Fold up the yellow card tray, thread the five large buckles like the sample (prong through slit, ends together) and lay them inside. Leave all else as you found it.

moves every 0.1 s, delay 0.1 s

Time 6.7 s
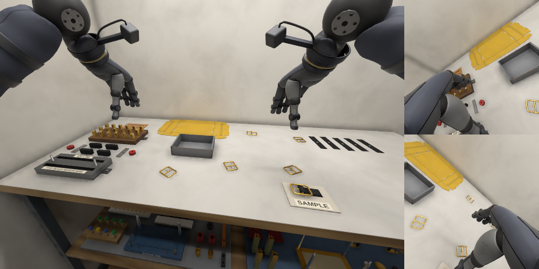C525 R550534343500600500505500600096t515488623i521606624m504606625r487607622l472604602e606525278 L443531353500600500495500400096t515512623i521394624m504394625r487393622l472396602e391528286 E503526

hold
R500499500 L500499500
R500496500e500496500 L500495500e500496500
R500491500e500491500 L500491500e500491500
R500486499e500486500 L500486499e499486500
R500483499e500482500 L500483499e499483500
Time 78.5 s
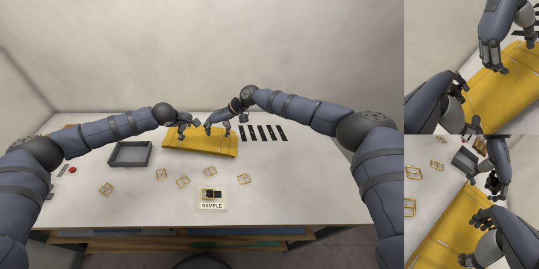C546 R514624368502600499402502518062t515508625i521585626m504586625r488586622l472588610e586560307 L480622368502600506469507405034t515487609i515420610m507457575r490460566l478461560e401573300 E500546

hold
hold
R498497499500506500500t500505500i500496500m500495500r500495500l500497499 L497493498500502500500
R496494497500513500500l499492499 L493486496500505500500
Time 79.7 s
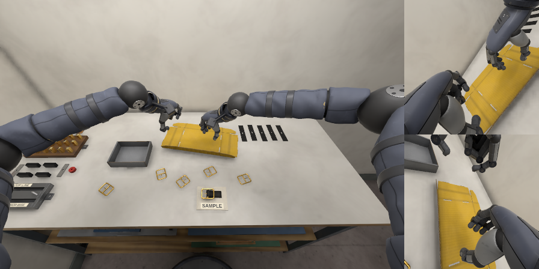C546 R504618361501600499435501576042t515518624i521576625m504576625r488577622l473579610e587544306 L467602360502600504451504413034t515487609i515420610m507457575r490460566l478461560e387562292 E500546

R482499489501530501500l500499500 L477475487498508501500
R482502489501530501500 L477475486498509501500
R483505490501530500500 L476477486499509501500e484487483
R484509491500530500500 L474479485499509501500
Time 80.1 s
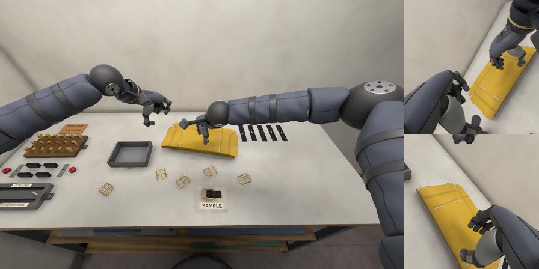C546 R497617357500600500474500597044t515517624i521576626m504576625r488577622l473579609e577544310 L457591355502600502441502419034t515487609i515420610m507457575r490460566l478461560e380557286 E500546

R488512492500527500500 L477488486498509501500
R493515495501521500500e473510505 L484500491498508501500
R497512498501513500500 L491506496499506500500
R500506500500506500500
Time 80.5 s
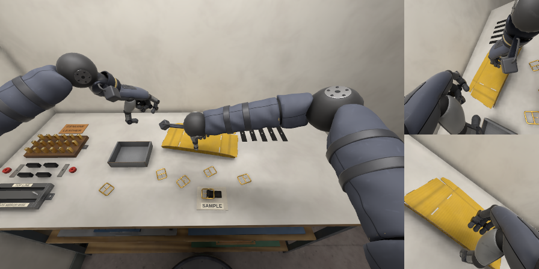C546 R492623353500600500513500599044t515517624i521576626m504576625r488577622l473578609e564549313 L448586349500600500431500427034t515487609i515420610m507457575r490460566l478461560e374555279 E500546

hold
R500500500
hold
R500509500
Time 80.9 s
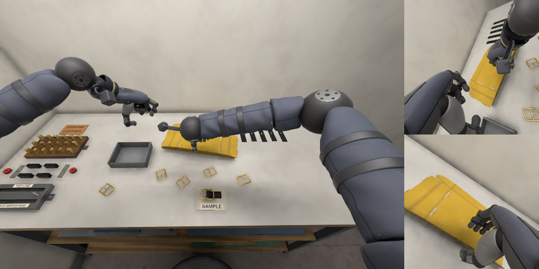C546 R491625353500600501518500598044t515517624i521576626m504576625r488577622l473578609e562551313 L447588349501600500429500429034t515487609i515420610m507457575r490460566l478461560e373556278 E500546

R500526500
R501533500
R501526501
R500514502
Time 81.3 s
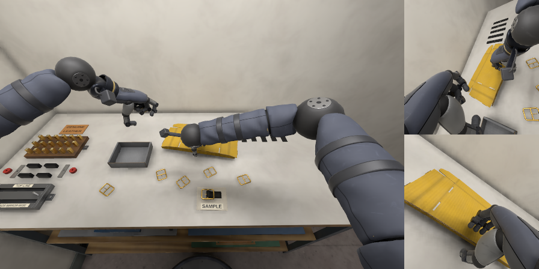C546 R491634353500600500518500598044t515517624i521576626m504576625r488577622l473578609e561556313 L447588349501600500429500429034t515487609i515420610m507457575r490460566l478461560e373556278 E500546

R500505501 L500500499
hold
hold
hold
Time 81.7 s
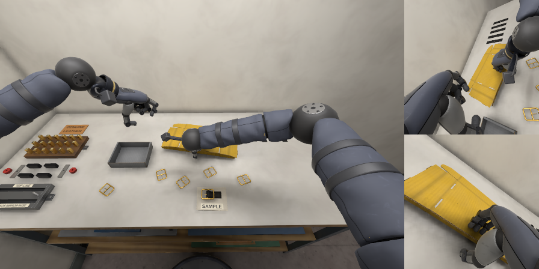C546 R491638354500600500518500598044t515517624i521576626m504576625r488577622l473578609e560559313 L447588349501600500429500429034t515487609i515420610m507457575r490460566l478461560e373556278 E500546

hold
hold
R501500500
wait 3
Rt500505500i500494500m500495500r500495500l500496500
hold
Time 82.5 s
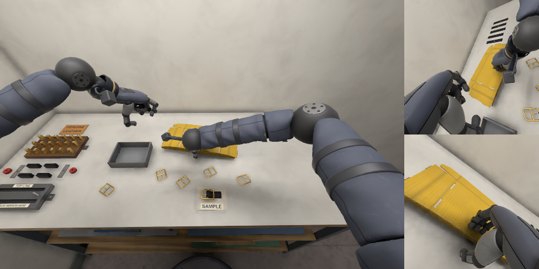C546 R491638354500600500518500598043t515517624i521576626m504576625r488576622l473578609e561559313 L447588349501600500429500429034t515487609i515420610m507457575r490460566l478461560e373556278 E500546

Ri500494500m500495500r500495500l500496500
Rt500504500i500494500m500495500r500495500l500496500
Ri500494500m500495500r500495500l500496500
Rt500504500i500494500m500495500r500495500l500495500
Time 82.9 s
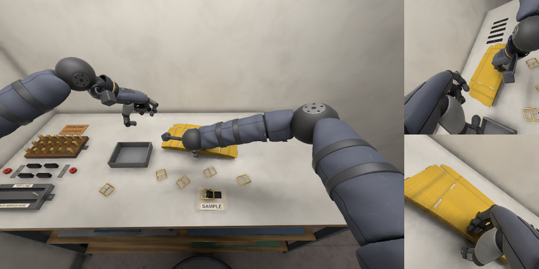C546 R491638354500600500518500598030t515523624i521567626m504569625r488569622l472572609e561559313 L447588349501600500429500429034t515487609i515420610m507457575r490460566l478461560e373556278 E500546

Rt500504500i500494500m500495500r500495500l500495500
Rt500504500i500494500m500495500r500495500l500495500
Rt500504500i500494500m500495500r500495500l500495500
Rt500504500i500494500m500495500r500495500l500494500
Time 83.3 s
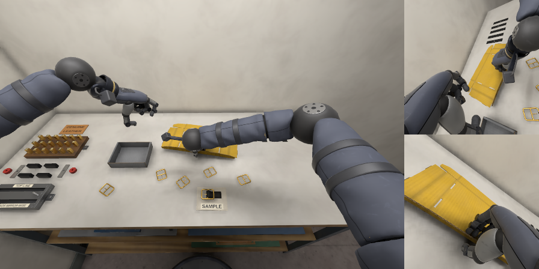C546 R491638354500600500518500598018t515528624i521560626m504562626r488563622l472566609e561559313 L447588349501600500429500429034t515487609i515420610m507457575r490460566l478461560e373556278 E500546

Rt500504500i500494500m500495500r500495500l500494500
Rt500504500i500493500m500494500r500495500l500494500
Rt500505500m500494500r500495500l500494500
Rt500505500m500494499r500495500l500494500
